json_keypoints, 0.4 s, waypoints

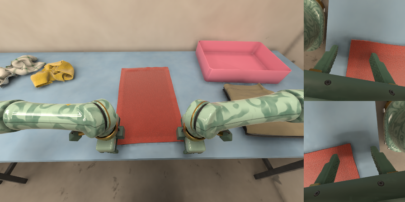R 364 -123 32, 15 -1 -99, -99 -1 -15, 65. L 368 132 30, 14 1 -99, 99 1 14, 65. Base. Head 0 50. Camera 178 0 486, 64 0 -77, 0 -100 0
{"right": {"points": [346.8, -122.4, 150.9, 406.2, -122.7, 38.3, 322.4, -123.8, 26.0]}, "left": {"points": [350.4, 130.1, 148.9, 409.6, 132.2, 36.2, 325.4, 131.5, 24.0]}, "base": [0.0, 0.0, 0.000], "head": [-0.002, 0.872]}

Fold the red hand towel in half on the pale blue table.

{"right": {"points": [354.2, -122.4, 172.8, 407.0, -122.8, 57.9, 327.9, -123.8, 49.1]}, "left": {"points": [358.0, 130.1, 170.9, 411.6, 132.2, 56.0, 330.0, 131.4, 47.2]}}
